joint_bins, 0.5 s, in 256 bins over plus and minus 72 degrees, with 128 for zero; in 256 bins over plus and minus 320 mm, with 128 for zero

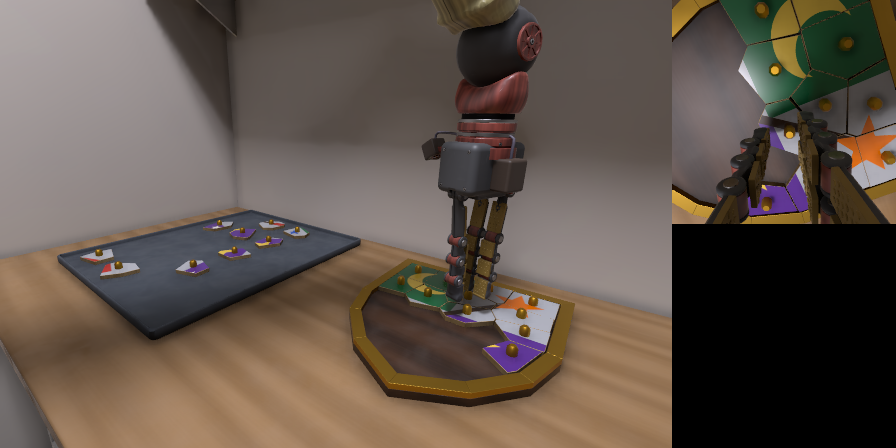R joints 40 45 28 63 0 44 86, 574 -457 62, 0 0 -100, 81 -59 0, 24. Torso joints 339. Base. Camera 127 -460 265, 88 37 -29, 39 -92 1

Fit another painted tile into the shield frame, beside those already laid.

111 111 136 146 128 118 130 47 128 128 128 128
